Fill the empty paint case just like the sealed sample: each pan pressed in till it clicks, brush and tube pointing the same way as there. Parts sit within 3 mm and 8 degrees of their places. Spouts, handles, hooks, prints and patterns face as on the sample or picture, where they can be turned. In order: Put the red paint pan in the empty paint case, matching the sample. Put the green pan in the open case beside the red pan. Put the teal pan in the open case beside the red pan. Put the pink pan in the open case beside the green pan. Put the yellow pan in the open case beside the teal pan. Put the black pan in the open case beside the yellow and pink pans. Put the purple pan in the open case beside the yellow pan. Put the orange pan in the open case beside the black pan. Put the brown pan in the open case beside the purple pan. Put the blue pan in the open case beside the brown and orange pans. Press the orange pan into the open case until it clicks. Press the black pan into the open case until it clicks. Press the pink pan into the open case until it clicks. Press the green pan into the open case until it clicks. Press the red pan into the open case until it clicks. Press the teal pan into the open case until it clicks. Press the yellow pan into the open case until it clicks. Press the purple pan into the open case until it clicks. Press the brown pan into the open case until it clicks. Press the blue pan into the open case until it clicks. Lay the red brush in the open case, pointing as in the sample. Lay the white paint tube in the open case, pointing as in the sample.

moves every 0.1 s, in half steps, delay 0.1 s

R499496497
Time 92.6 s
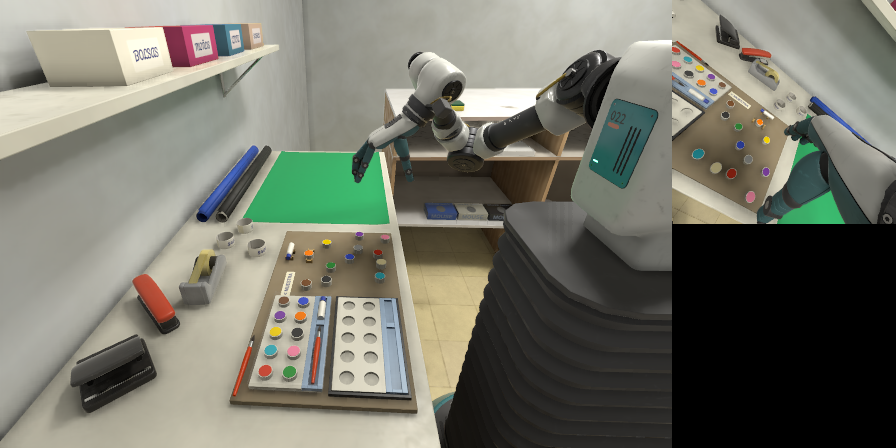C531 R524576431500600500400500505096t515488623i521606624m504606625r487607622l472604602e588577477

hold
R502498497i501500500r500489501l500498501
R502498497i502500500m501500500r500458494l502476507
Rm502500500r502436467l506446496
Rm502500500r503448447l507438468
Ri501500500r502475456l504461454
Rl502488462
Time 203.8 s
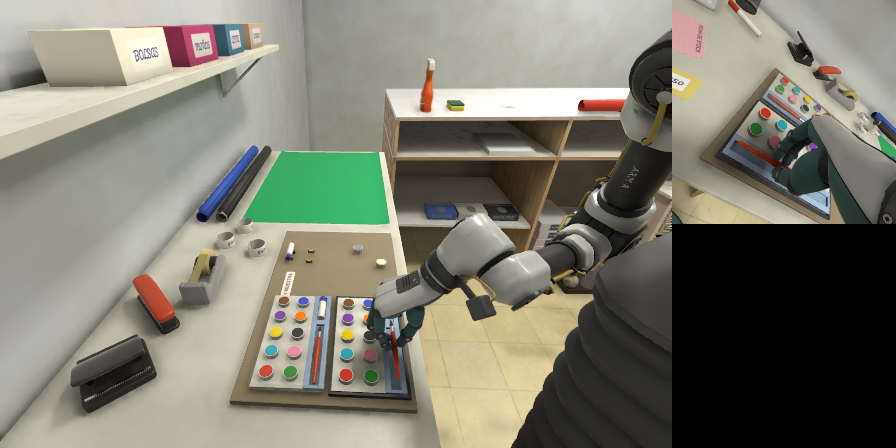C531 R521617352500600500400500507006t515536625i524557625m506557625r490541559l478541554e618583382

R503522495501504510500i499498499m500498499r500501501
R502514497t500503499m500499500r500500501l501500501
R499506497r500500502
Ri500498500l500499502
hold
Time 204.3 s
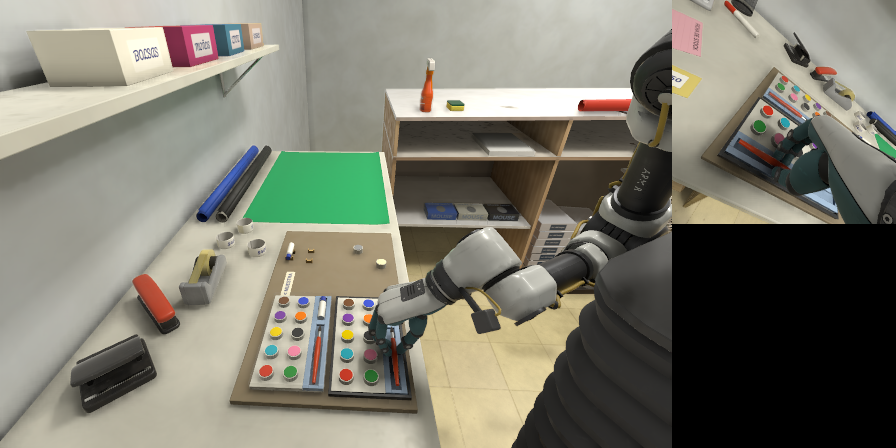C531 R521621352494600500401494509007t515536624i523557625m506558625r490541561l479541555e622583378

Rr500500501
hold
R499498497
Rr500500501l501500501
hold
hold
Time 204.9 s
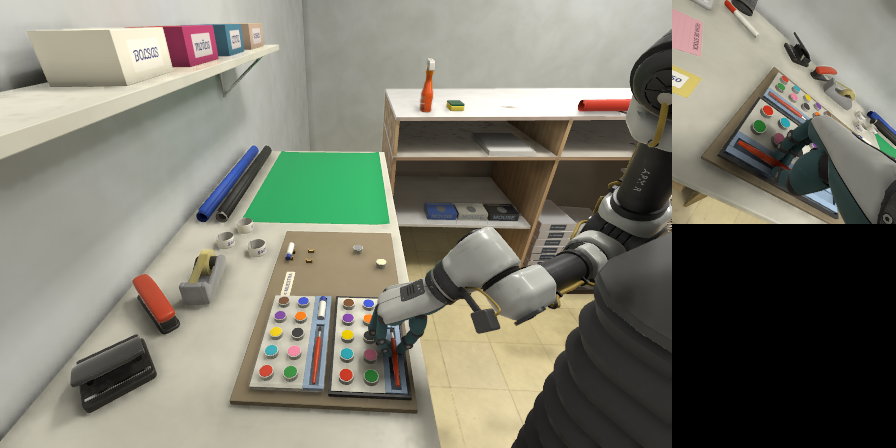C531 R521621352494600500401494509007t515535624i524557626m506558625r490541562l479540557e622583378

Rt500502500i500499500
Rt500501500i500499500m500499500
Rt500498500i500502500m500502500l500500499
Rt500497500i500503500m500503500
Rt500497500
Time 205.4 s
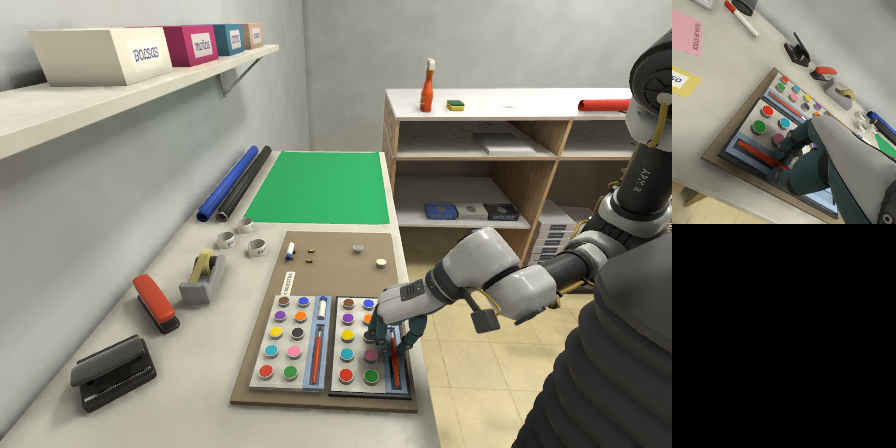C531 R521621352494600500401494509009t515535625i524558626m506559626r490541563l479540557e622583378

hold
Ri500502500
Rr500499501l500500502
R499496497i500501500r500500502
R499488497r500500502
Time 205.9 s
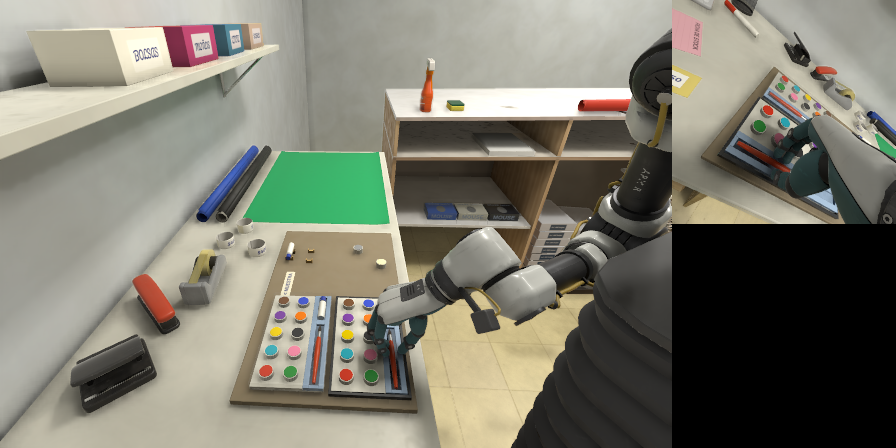C531 R521621352494600500401494509014t515532625i524561626m506561625r490541563l478540557e623583378

R499480497r500500502l500500501
R499472497l500500501
R499472497t500501500
hold
R497492496
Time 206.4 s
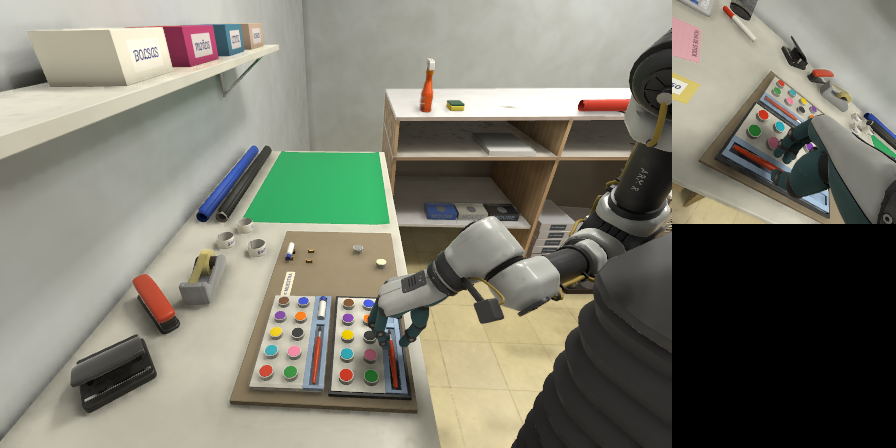C531 R521616352494600500401494509014t515533625i524561626m506561625r490541566l478540559e622583379

hold
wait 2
Rt500497501i500504501m500498498
Rt500485502i499517502m499488488
Rt500469501i496531501m499482470
Rt501464499i493537498m500486463
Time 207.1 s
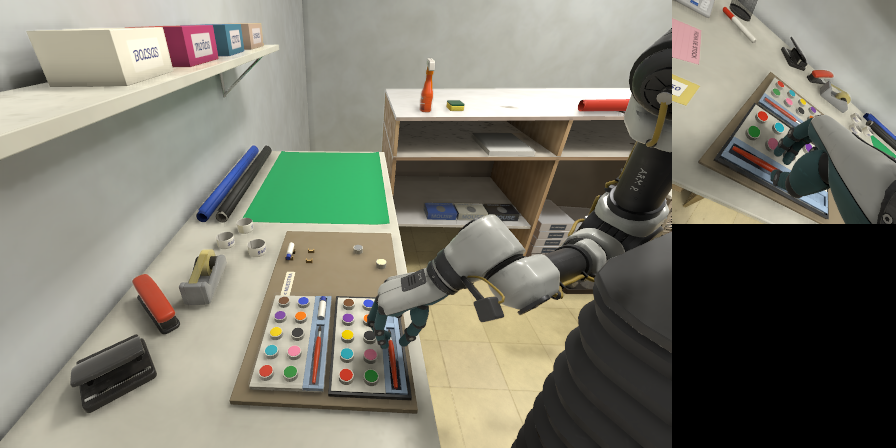C531 R521616352494600500401494509018t515529626i524567627m506557622r490541566l478540559e621583379

Rt501469497i494527496m501496464
Rt500481496i495515496m501501478
Rm501500489
Rm500499496
R498498499t500505501i499495501
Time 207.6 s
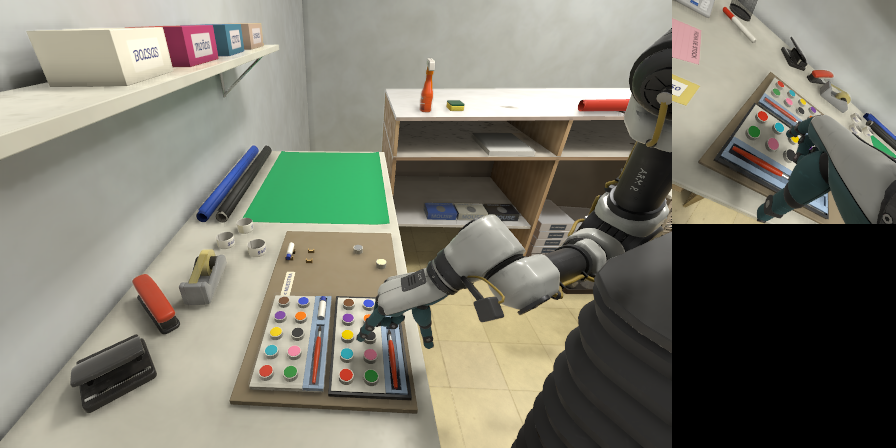C531 R521616352494600500401494509071t515489623i516605624m506544576r490541566l478540559e621583379

R484496507501500498500t500515501i499482498
R466492520503500499500t500517498
R436492540505500498500t500513495i500486491
R413496557508500498500t500511488i501487485
R395498569510500499500t501510485i502489487
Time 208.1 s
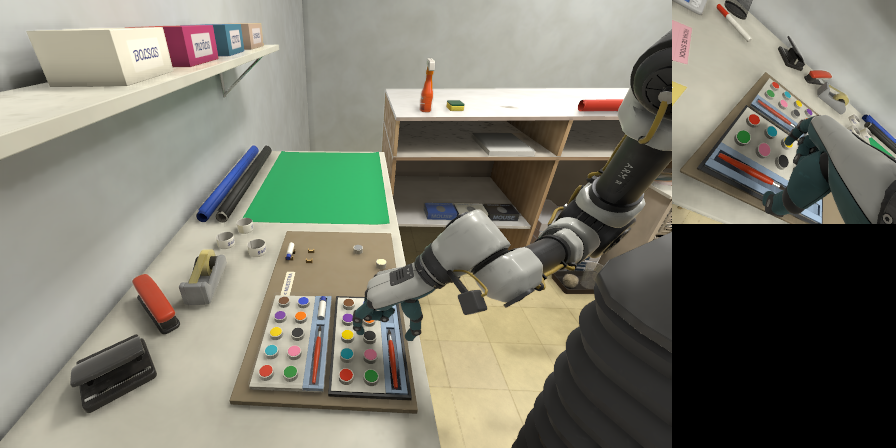C531 R515615356495600502401495509045t515505622i515586621m506543574r490541566l478540559e612581389

R390496573512500500500t501512488i501490492
R393496580512500500500t501513493i501491498
R401496587512500500500i501494499
R411496597510498499500t501509499i501495500
R420496606510498499500t500498499i500499499
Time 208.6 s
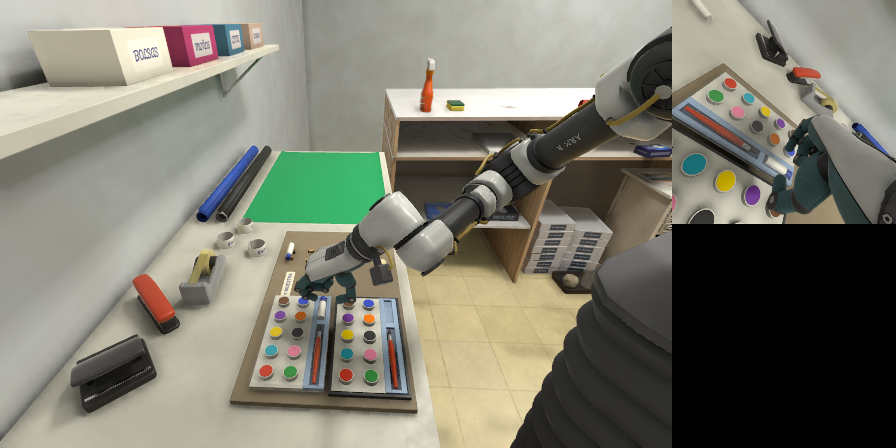C531 R489615376497599511400496509019t516523607i517570608m506543574r490541566l478540559e584565412

R433496616510500499500t500495500m500500499r500500499l501500499
R445498623510500499500t501500500i500498500m500501500r500500501l501500501
R457496625511500497500t500503500
R462496628511498497500t500504500m500500501r500500501
R467500619511498497500t499500500
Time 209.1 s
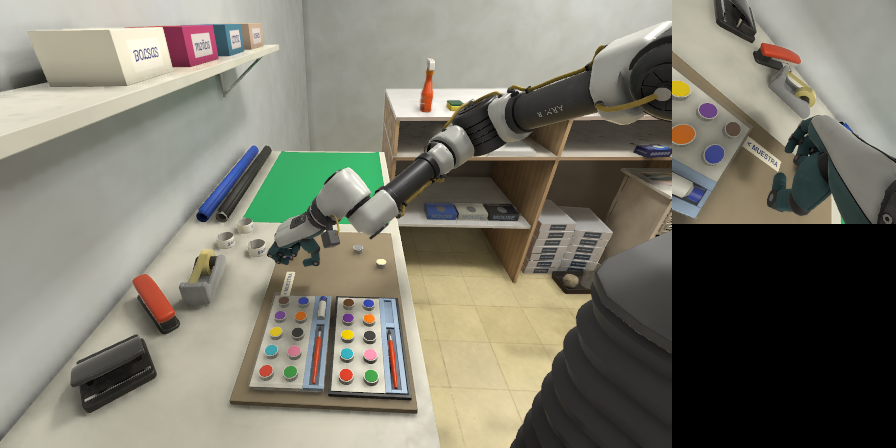C531 R473615405499598518400498508016t517524607i517567608m506544574r490541566l479539560e570543423

R472506603509500496500t500500499i500499500m500500499r500500498l500500499
R483516571508500498500t500501500m500501500r500499500l500499500
R493524537505500498500t500501500m500500499r500500499l500500499
R499522511i500499499m500500499r500500499l500500499
R501510498t500501500m500499500r500501500l500500499
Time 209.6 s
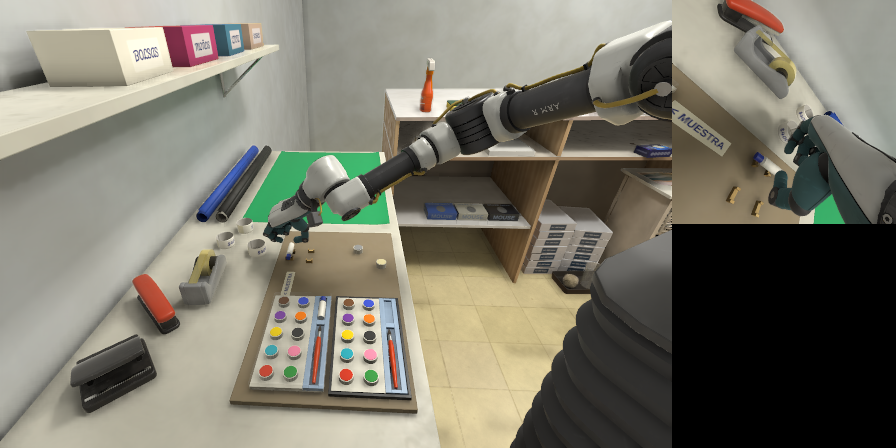C531 R467619428502597525400500507014t517526606i517566608m506544574r490540566l479539559e568545421

Rt501502500i500500501m500500501r500500501l500500501
Ri500500501
hold
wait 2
R503494499
hold
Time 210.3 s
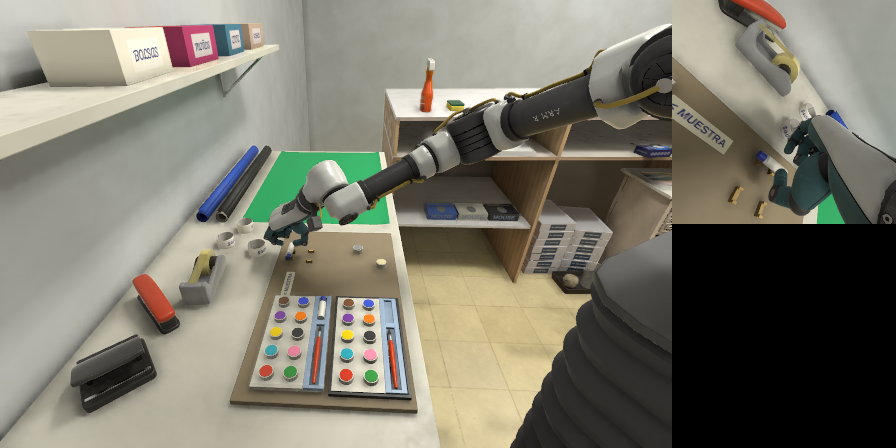C531 R467620428502597525400500507012t518528606i517566608m506543574r490540566l479539560e568548419

R503494499
hold
hold
R502510497500498500500
R502524497
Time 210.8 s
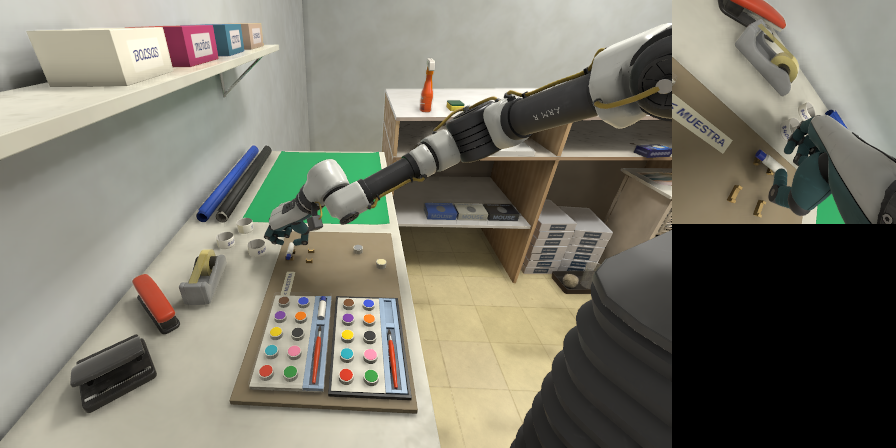C531 R467621429501597525400500506012t518528606i517566608m506543574r490540566l479539560e568548419

R502528497
R501520498t500504500i501494499
R501510498
R501504498t500504500
Ri500495500
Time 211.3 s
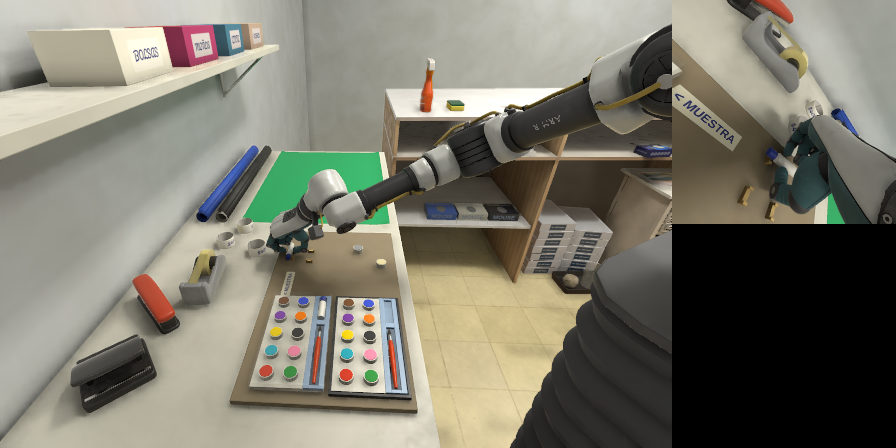C531 R467626428501597525400500506006t518531606i518561607m506543574r490540566l479539560e568554416

Rt500502500
Rt500502500i500496500
Rt500499499i500499499
Rt500502498i500497498m500500498r500500498l500500498
Ri501497498m500500497r500500497l501500497
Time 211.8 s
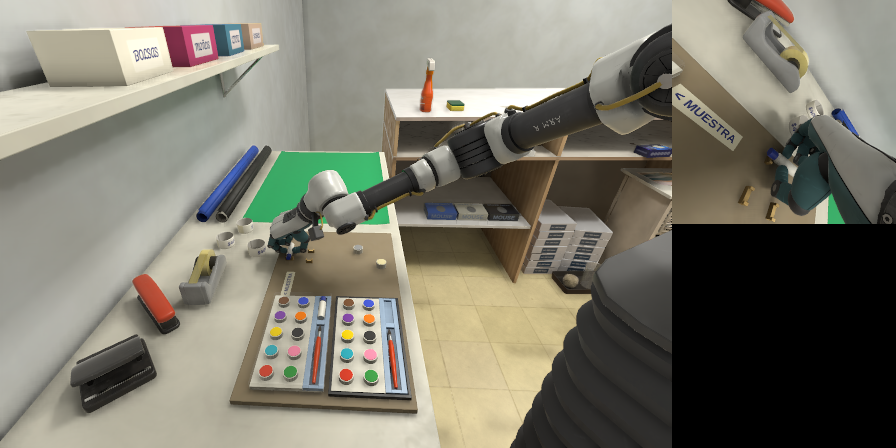C531 R467626428501597525400500506004t518532606i518558608m506543574r490540566l479539560e568555415

Rt501503498m500500497
R503490499500498500500t500504499i501495498m500500497r500500497l501501497
R503480499497494501500m500500497r500500497
R503464495493488501500m500500497l500500498
R504452484491480500500m500500497r500500497l500500498
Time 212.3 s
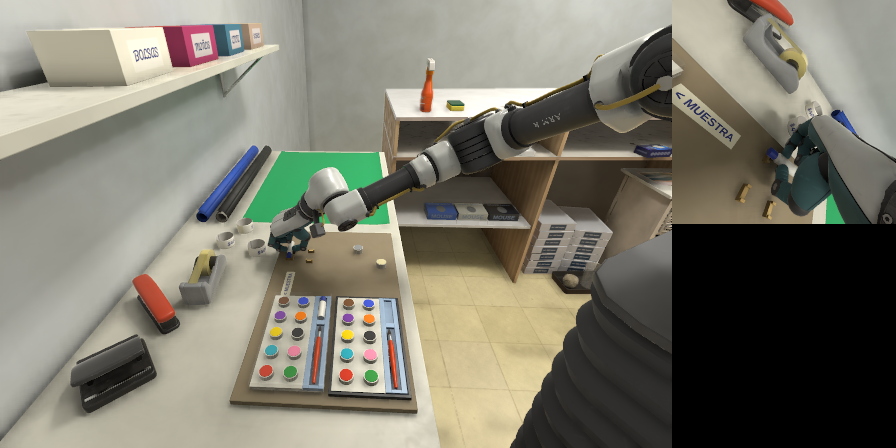C531 R467624429501597524400500503002t518534606i519558608m506544569r490540562l479540555e568553417

R506450469489474499500
R508462454488472498500m500500497r500500497l500501498
R509478443488470498500
R512490438489468499500m500500497r500501498l500501498
R514494439489466499500
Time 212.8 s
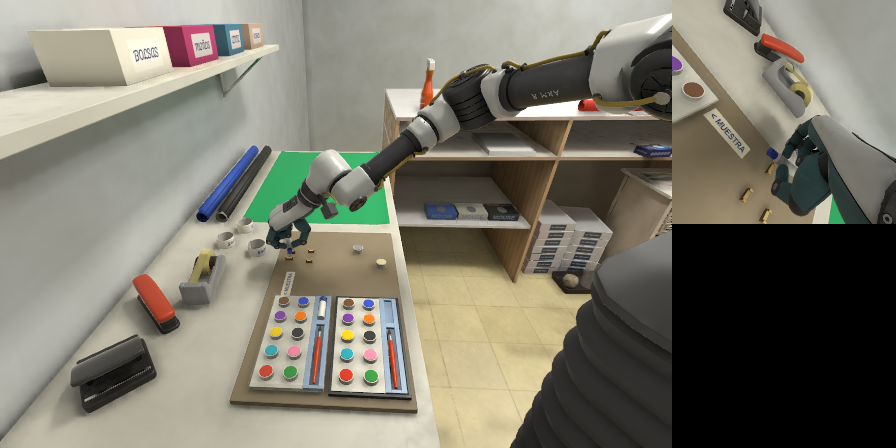C531 R468617418497599514403500478002t518534606i519558608m506544565r491540558l479541553e565531425

R514494439490464497500
R512494438493462496500m500501499r499501499l500501499
R512494438495460497500
R515494437496458495500
R518494439496456495500r500501499
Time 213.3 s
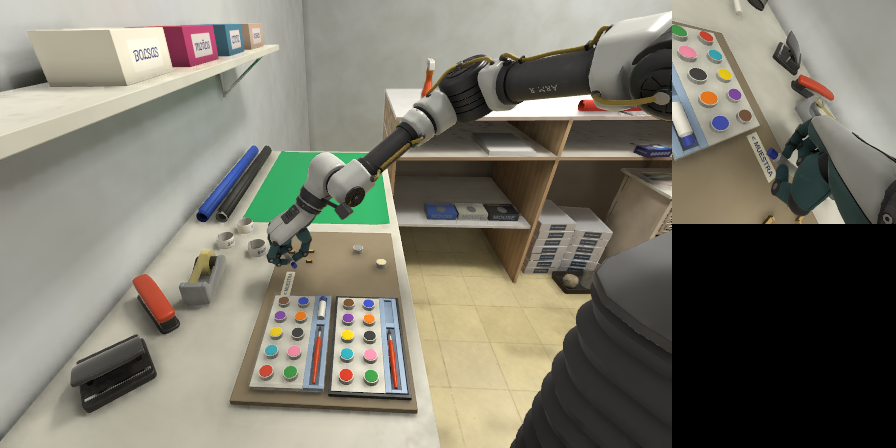C531 R471617404496600507413500451003t518534606i519558608m506544563r490542557l478542551e562528425

R522496437497452496500
R525496439497450498500
R531496441498448499500
R535496446498448499500
R542496450501446498500
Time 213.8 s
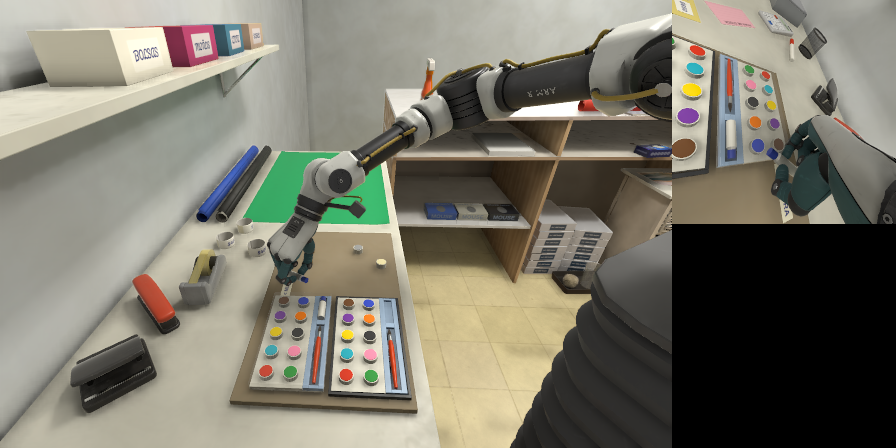C531 R476616390496600504440500420003t518534606i519558608m506545563r490542556l478542551e561532424

R545496457503444499500
R551496462502440501500
R554498469502440501500
R558496475501438503500
R559496480503436504500
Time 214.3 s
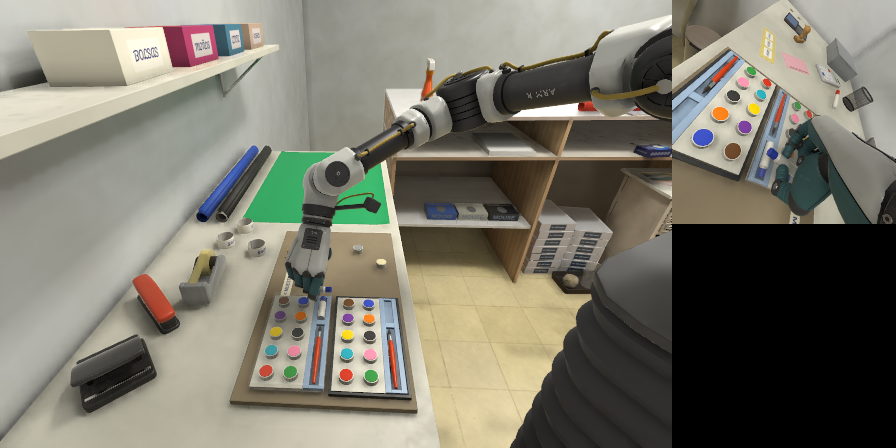C531 R488616380494600503485502401003t518534606i519558608m506545563r490542556l478542551e561533423

R562496484502434505500
R564498488502432505500
R562496491501430507500
R563496494499428506500
R563496494498424508500
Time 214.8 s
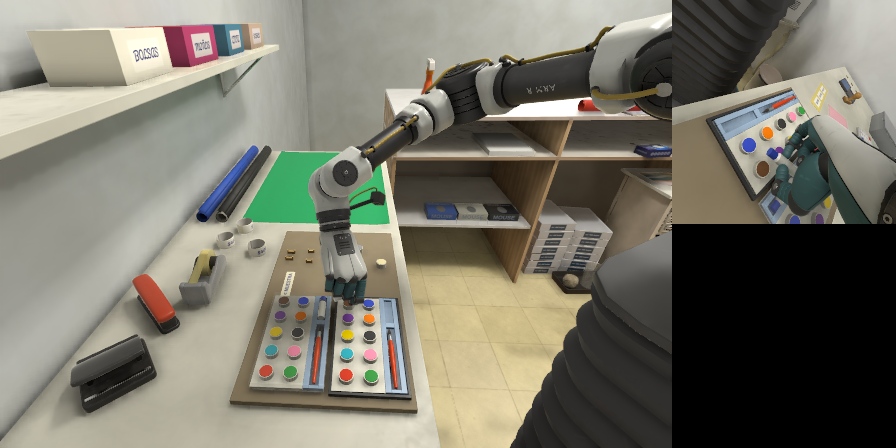C531 R503616377488599498542503409003t518534606i519558608m506545563r490542556l478542551e560530424

R563498494496422507500
R563498494495422509500
R563500494492420509500
R555504496491422509500
R545512498492430507500
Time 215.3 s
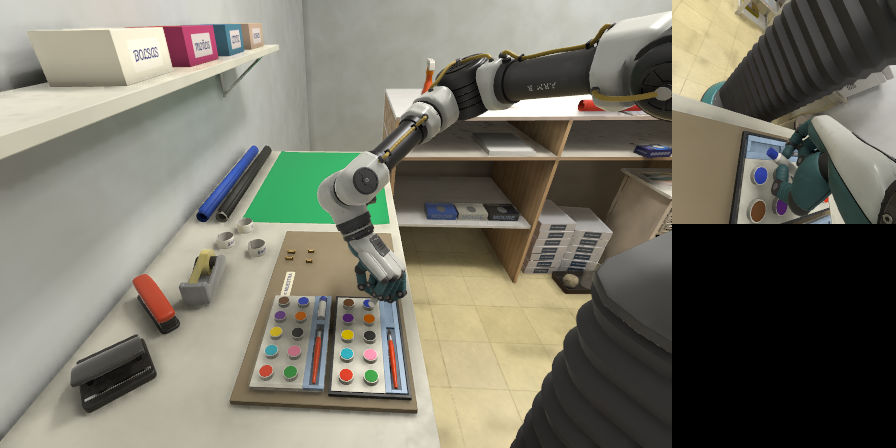C531 R518617375486598484589506455003t518534606i519558608m506545563r490542556l478542551e560528424

R529518498494444503500
R515518497496460503500
R504512497497478501500
R501504498
R501498498500498500500
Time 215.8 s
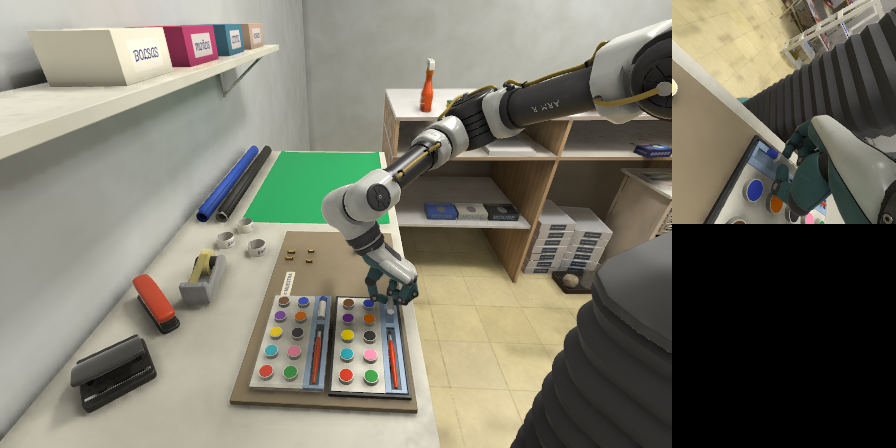C531 R523621375491596474599507490003t518534606i519558608m506545563r490542556l478542551e566542422

hold
hold
R499510497501498498500
R499522497501494498500t501502499m500500501
R500524496i501496498r500500501l501499501
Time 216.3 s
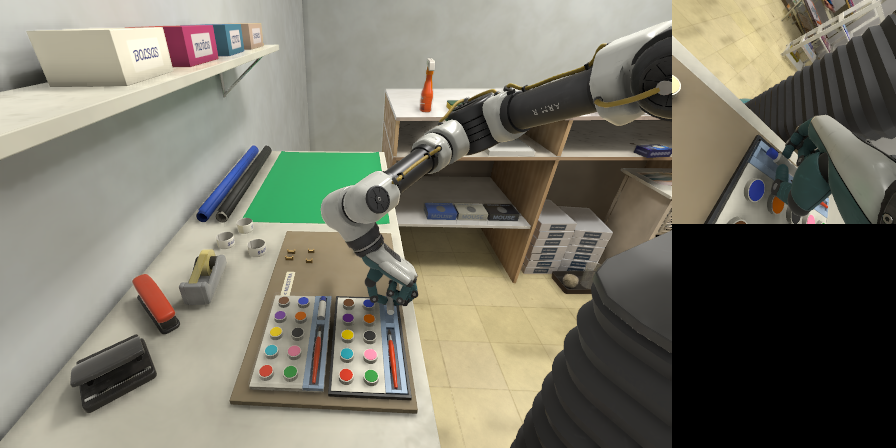C531 R523623375492596474600506492003t518534606i519558608m506545563r490542556l478542551e568548419

R499514497502498501500t500501499m500500502r500500502l501499502
Ri500497498m500500503r500500503
Rl500499502
Rt500501500m500499502r500499502l500499502
R501498498m500499502
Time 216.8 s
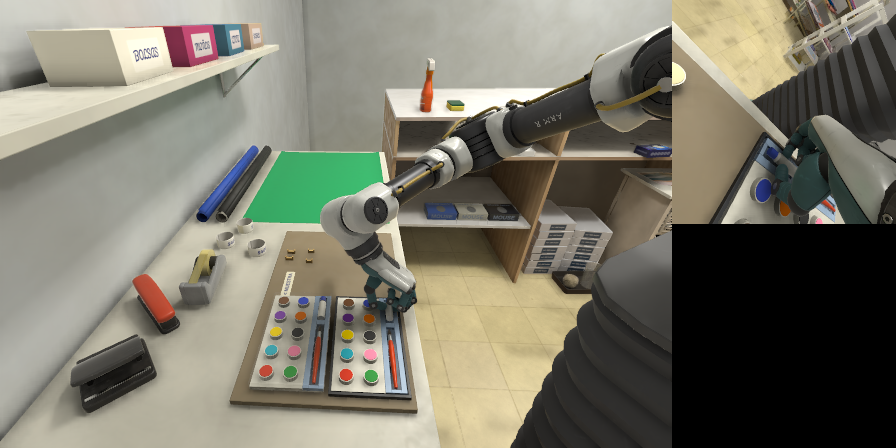C531 R523625375492596475600507493003t518534606i518558608m506544566r490542559l479541553e569552417

Rr500499501
Rr500500501
Rt500501499m500500501
R498498499l501500501
hold
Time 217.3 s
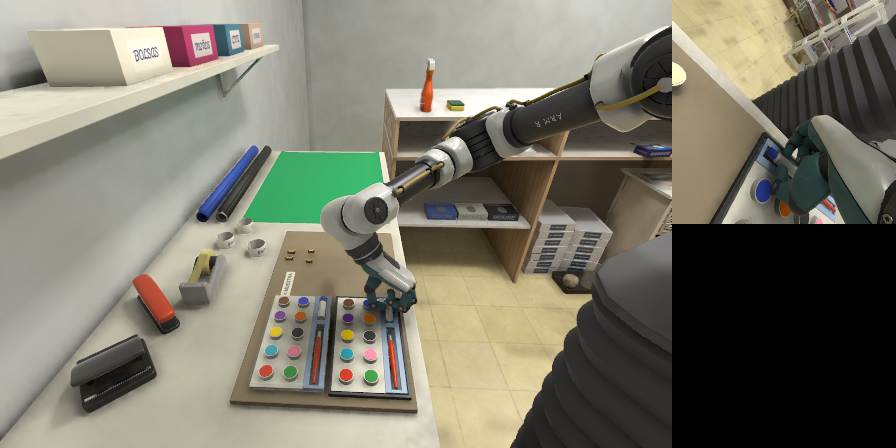C531 R523625375492596475600507493002t518533607i518558608m506543568r490541560l478540555e569552417

hold
R501498498
hold
hold
Ri500499500
Rt499500500i500500501
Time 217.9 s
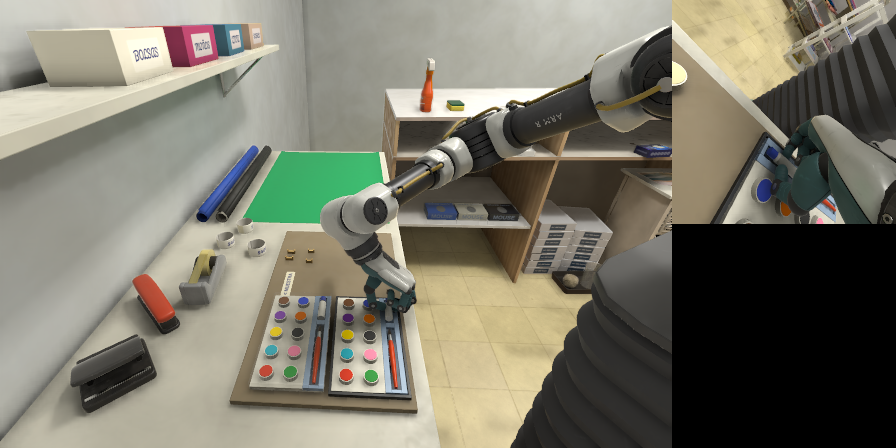C531 R523625375492596475600507493002t518533607i518558607m506543568r490541561l479540555e569552417

Rt500497501i500502500
Rt500495501i499504500
Rt500495501i499505500
Rt500498499
hold
